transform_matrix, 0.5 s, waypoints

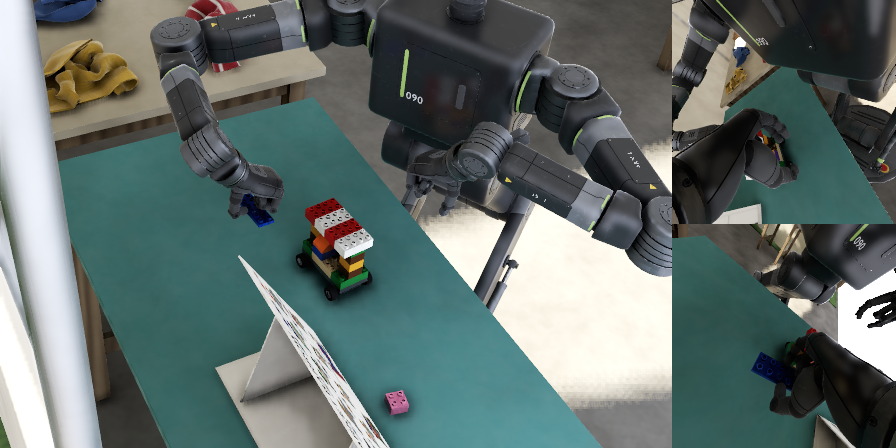R 367 -199 127, 0 -1 -100, -88 48 -1, 17, tips 17 23 107, 18 65 108, 6 45 63, -10 42 56, -22 41 51. L 220 82 203, 0 0 -100, 41 91 0, 44, tips 15 -17 124, 23 -76 126, 7 -77 125, -10 -40 66, -21 -40 59. Base. Camera 1445 511 1341, -65 -33 -69, -52 85 8
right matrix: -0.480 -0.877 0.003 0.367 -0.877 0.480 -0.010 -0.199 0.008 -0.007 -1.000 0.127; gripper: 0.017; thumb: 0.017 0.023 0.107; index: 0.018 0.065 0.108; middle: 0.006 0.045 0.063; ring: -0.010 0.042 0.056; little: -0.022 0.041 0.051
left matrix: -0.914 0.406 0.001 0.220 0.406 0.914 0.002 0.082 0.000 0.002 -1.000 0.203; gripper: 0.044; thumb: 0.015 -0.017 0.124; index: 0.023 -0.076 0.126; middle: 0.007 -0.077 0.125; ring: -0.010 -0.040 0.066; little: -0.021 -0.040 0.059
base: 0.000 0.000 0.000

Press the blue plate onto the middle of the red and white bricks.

right matrix: -0.428 -0.904 0.001 0.326 -0.904 0.428 0.002 -0.091 -0.003 0.000 -1.000 0.156; gripper: 0.002; thumb: 0.016 0.026 0.104; index: 0.019 0.057 0.105; little: -0.021 0.041 0.051
left matrix: -0.914 0.406 0.001 0.220 0.406 0.914 0.001 0.082 0.000 0.001 -1.000 0.203
